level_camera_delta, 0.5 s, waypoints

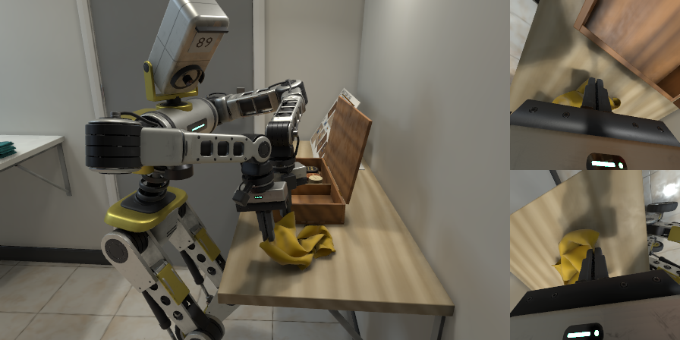R 27 423 723, 16 99 -3, -96 16 22, 3. L 75 424 846, 8 100 0, 94 -8 34, 2. Base. Camera 1311, 0 34 94, 100 1 0

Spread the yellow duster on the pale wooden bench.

R551397452496494479502 L543396474505519474501 B500500500
